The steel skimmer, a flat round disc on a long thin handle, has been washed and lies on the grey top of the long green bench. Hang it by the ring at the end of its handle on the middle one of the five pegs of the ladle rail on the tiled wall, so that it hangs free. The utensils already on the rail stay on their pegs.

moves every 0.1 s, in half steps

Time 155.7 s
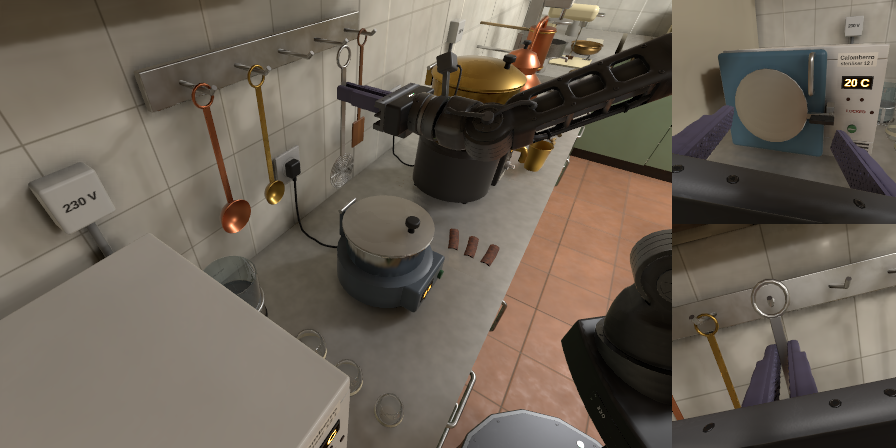C541 R503559408423500563563500577011e635529359 L534610221406507533533527590110e644534209

hold
hold
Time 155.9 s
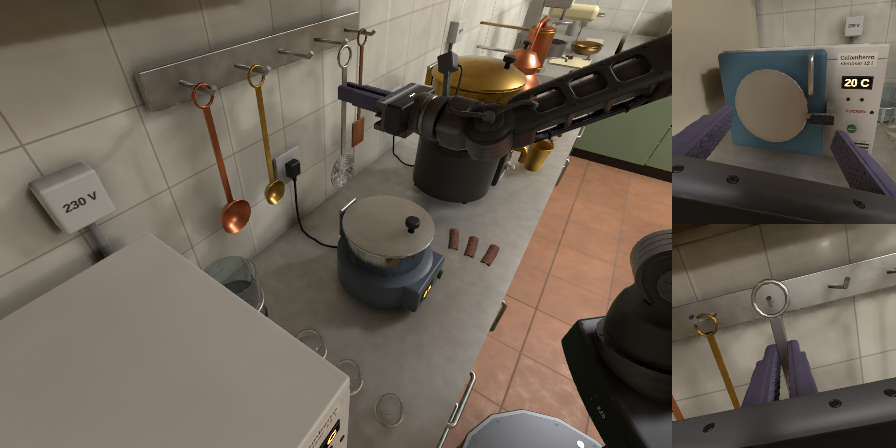C541 R503559408423500563563500577011e635529359 L534610221406507533533527590110e644534209

R490498507
R474500516
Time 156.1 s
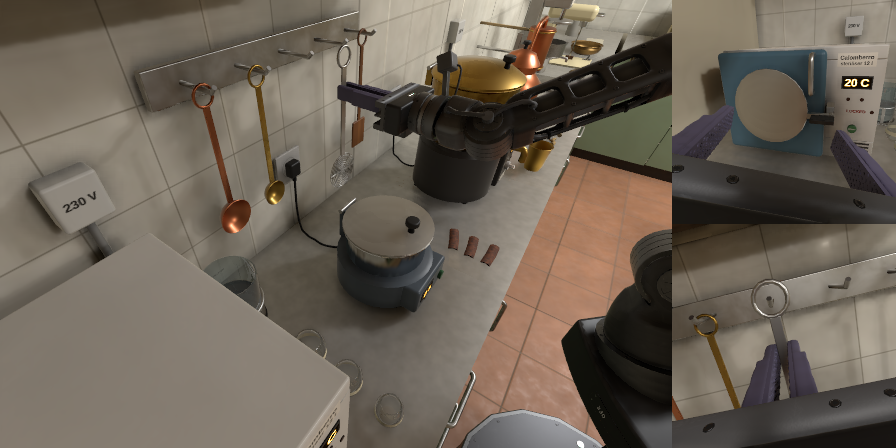C541 R502558409423500563563500577011e634530359 L534610221406507533533527590110e644534209

R457504527501498501500
R450504534
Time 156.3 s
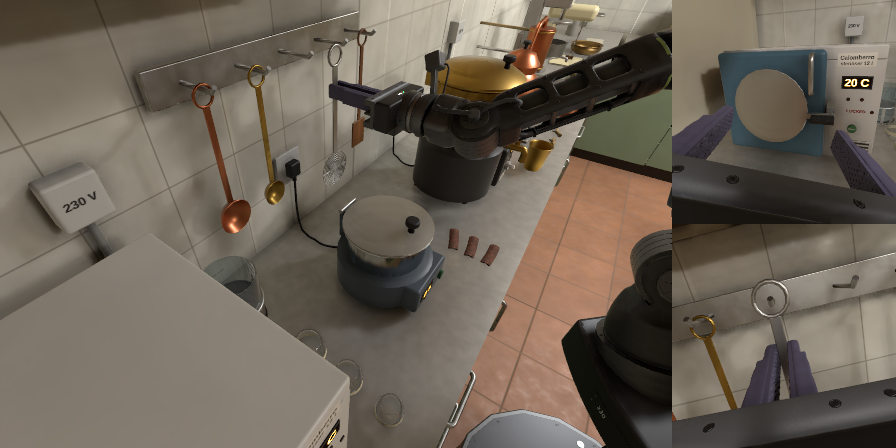C541 R497559411423500563563500577011e629531362 L534610221406507533533527590110e644534209

R452502531
R461502526
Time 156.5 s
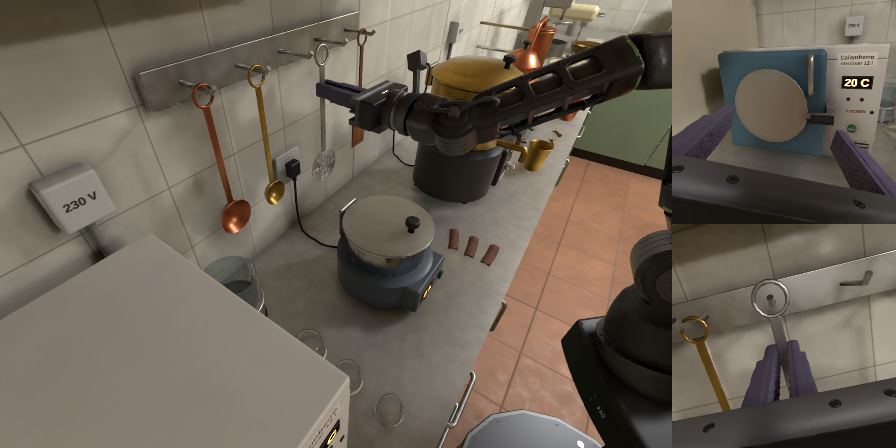C541 R493560414422500563563500578011e624533365 L534610221406507533533527590110e644534209

R471504522
R475506521 L503498500
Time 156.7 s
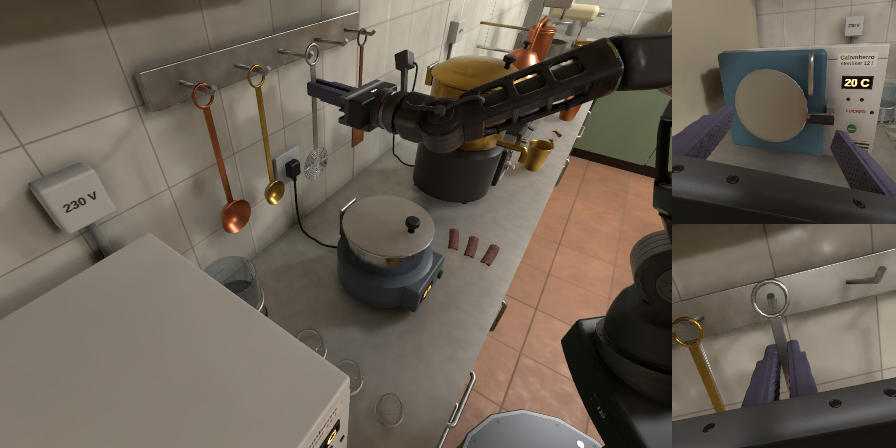C541 R488561418422500563563500578011e621534368 L534610221406507533533527590110e644534209

R477506519
R477506519
